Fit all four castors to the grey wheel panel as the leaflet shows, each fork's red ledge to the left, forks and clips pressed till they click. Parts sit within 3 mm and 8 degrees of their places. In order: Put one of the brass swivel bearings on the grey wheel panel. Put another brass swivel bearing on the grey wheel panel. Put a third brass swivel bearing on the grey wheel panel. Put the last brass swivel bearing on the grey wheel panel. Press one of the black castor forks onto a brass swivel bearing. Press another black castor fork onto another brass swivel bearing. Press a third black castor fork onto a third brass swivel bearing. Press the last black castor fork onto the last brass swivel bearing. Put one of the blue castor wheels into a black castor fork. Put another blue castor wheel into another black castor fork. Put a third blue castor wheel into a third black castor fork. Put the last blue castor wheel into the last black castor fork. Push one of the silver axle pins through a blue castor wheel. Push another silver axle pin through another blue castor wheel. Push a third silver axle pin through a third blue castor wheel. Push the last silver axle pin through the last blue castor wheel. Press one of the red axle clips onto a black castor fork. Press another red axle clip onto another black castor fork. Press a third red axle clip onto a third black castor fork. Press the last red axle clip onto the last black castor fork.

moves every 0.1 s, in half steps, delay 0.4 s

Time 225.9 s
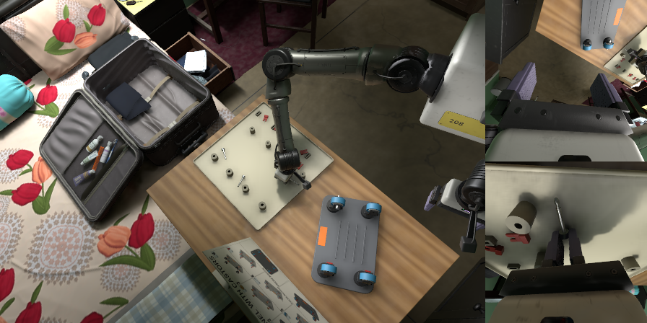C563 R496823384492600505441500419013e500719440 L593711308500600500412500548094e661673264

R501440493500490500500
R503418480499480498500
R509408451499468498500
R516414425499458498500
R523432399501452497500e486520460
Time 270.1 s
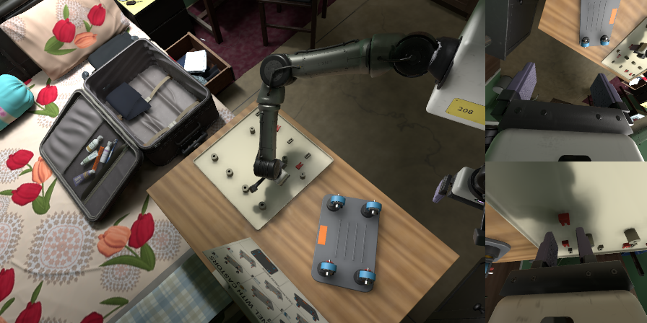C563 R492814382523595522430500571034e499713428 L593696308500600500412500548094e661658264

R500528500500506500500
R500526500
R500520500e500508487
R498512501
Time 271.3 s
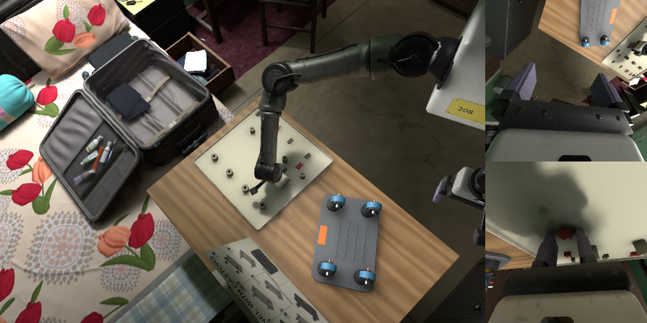C563 R492822382524595521433500574034e499718424 L593696308500600500412500548094e661658264

hold
hold
R500488500
R500472500498500501500
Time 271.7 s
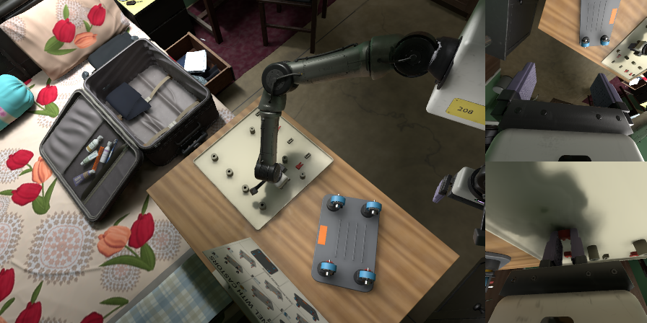C563 R492822382524595521433500574017e499718424 L593696308500600500412500548094e661658264

R501448493495496507500
R504428482488492513500
R516422456480488519500
R528426427473484527500
R539442404466480531500
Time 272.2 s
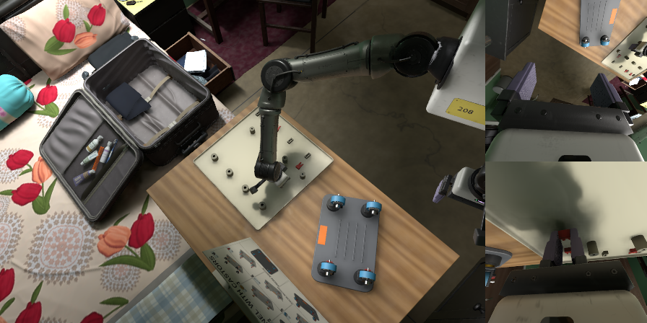C563 R492818382522595520432500574017e499716426 L593696308500600500412500548094e661658264

R544458392460478532500
R547476386455476534500
R549486385452476533500
R550492382450474530500
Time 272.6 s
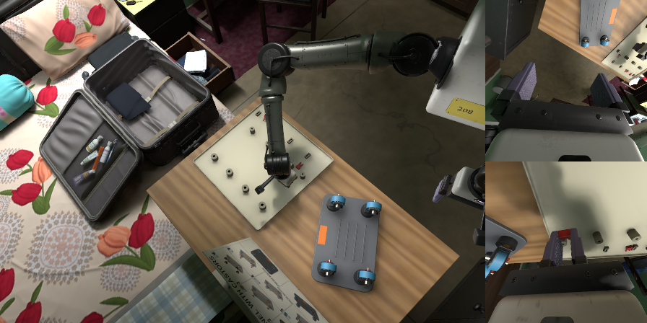C563 R498800367501600502424499565017e498706432 L593696308500600500412500548094e661658264

R550494382447474529500
R551496384447476527500
R553496383449476524500
R553498383452478520500
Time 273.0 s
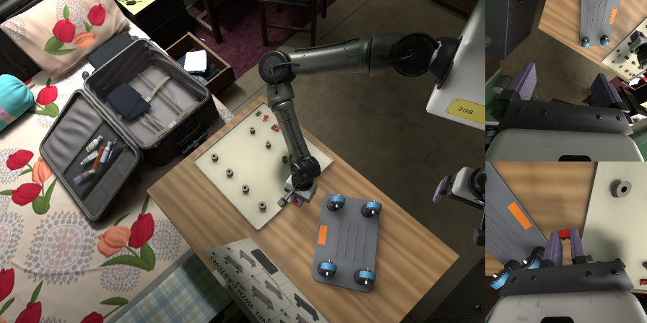C563 R508796342480592466413500550017e498713426 L593696309500600500412500548094e661658264

R553502388456482516500
R548508404465486511500
R539512422475488508500
R524516450485492505500
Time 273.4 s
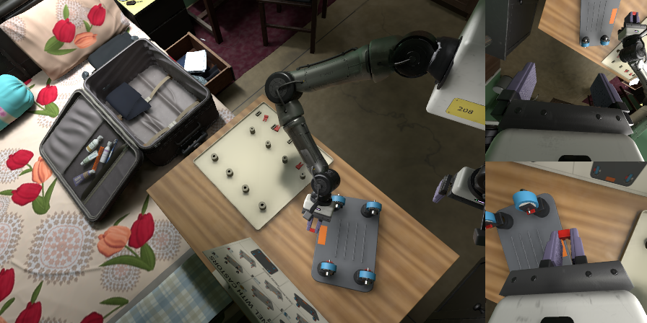C563 R519795320475571434406500535017e501724420 L593696309500600500412500548094e661658264

R512520476493496504500
R504514494
hold
hold
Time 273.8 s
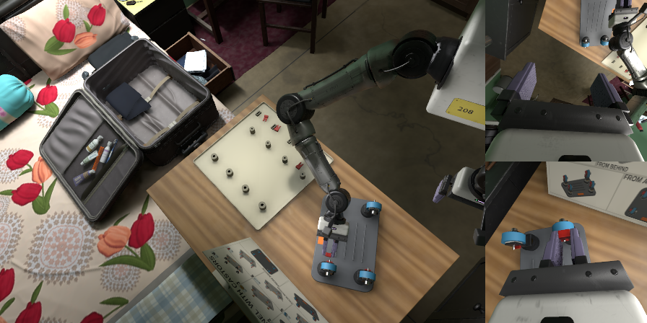C563 R528796300479552417403500525017e509740410 L593696308500600500412500548094e661658264

hold
hold
hold
hold
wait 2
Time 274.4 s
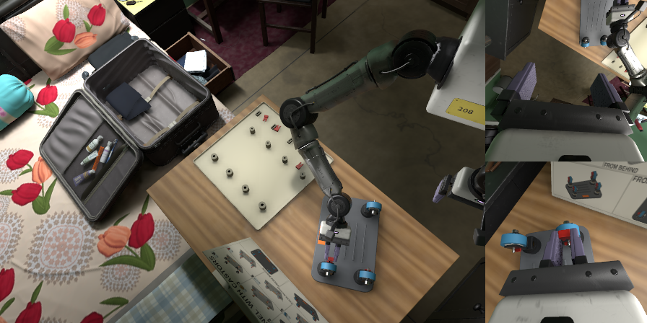C563 R529798299479550416403500524017e512743408 L593696308500600500412500548094e661658264

R501508502
R504514503
R504516503
R500514500498500501500
R498512496
R500512496
R500510496
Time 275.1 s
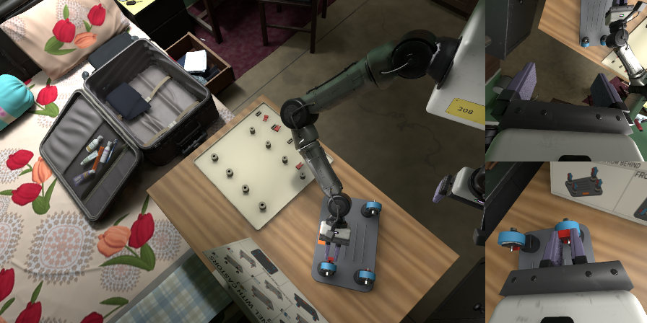C563 R530801299479550416403500524017e513744408 L593696308500600500412500548094e661658264

R499510498
R500510500
R500510500
R500506500
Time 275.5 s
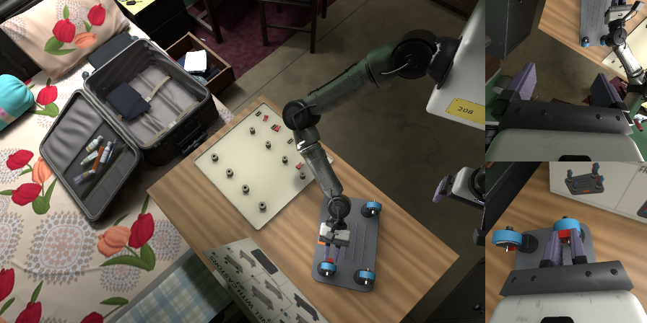C563 R530803298479549416403500524017e514746407 L593696308500600500412500548094e661658264

hold
hold
R500506500
R500512500
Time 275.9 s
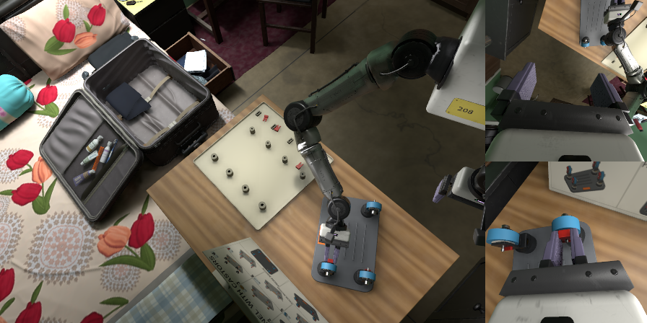C563 R530805298479549416403499524017e515747407 L593696308500600500412500548094e661658264

R500516500
R500518500
R500518500
hold
